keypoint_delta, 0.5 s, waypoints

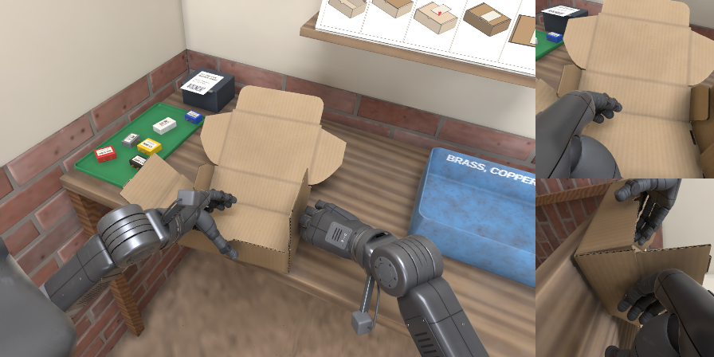R 135 556 450, 17 73 66, -91 -13 38, 40, tips 15 20 124, 21 76 126, 4 73 125, -13 75 122, -28 77 109. L -44 559 470, 71 70 10, 11 4 -99, 96, tips 15 16 121, 21 -111 121, 4 -111 122, -12 -112 119, -27 -106 101. Base. Camera 614, 3 68 74, 100 -4 0

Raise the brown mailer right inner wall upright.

R492513505517497492507507496t500500500i500498500m500503500r500500500l500500500 L500503501500497498501499498t500502499i500500500m500499500r500499500l500497498 B500500500
